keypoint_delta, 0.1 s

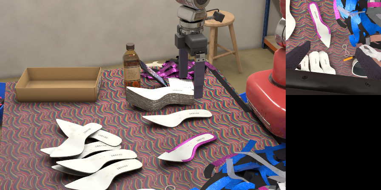R 118 660 1238, 0 100 0, 24 0 -97, 123. Camera 966, -2 49 87, 100 3 0

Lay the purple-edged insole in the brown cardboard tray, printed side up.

R515539530494501457493500534
